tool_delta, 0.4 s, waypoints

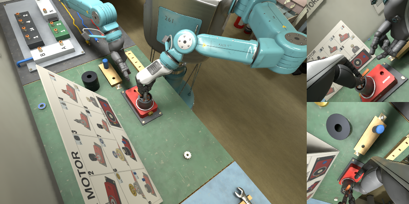R -59 523 447, 44 24 -87, 10 94 32, 5, tips 15 32 124, 16 62 126, 6 43 74. L 7 527 382, -9 99 -6, 84 11 53, 0, tips 15 -40 125, 16 -53 126, 7 -45 63. Base. Camera 621, 6 84 54, 100 -8 0

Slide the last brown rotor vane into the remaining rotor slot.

R493508524502483480501t500499500i500501500m500500501 L500500501500500500501t502490497i502510496m500500500 B500500500
